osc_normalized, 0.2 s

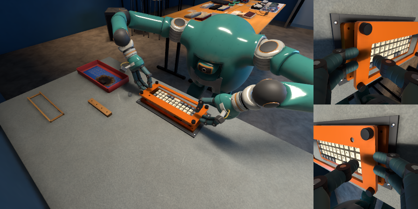R 470 -145 72, 1 61 -79, 0 -79 -61, 21, tips 0 -19 146, 12 19 147, -12 19 147. L 474 139 77, -1 -63 -78, -1 -78 63, 21, tips 0 19 145, 12 -19 147, -12 -19 147. Base. Camera 889 248 501, -56 -45 -69, -63 77 1

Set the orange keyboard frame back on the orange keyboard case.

[-0.017, 0.000, -0.030, 0.000, 0.000, 0.000, 0.90, 0.000, 0.000, 0.000, 0.000, 0.000, 0.000, 0.000, 0.000, 0.000, -0.014, -0.008, -0.030, 0.000, 0.000, 0.000, 0.92, 0.000, 0.000, 0.000, 0.000, 0.009, -0.004, 0.000, 0.000, 0.000, 0.000, 0.000, 0.000]
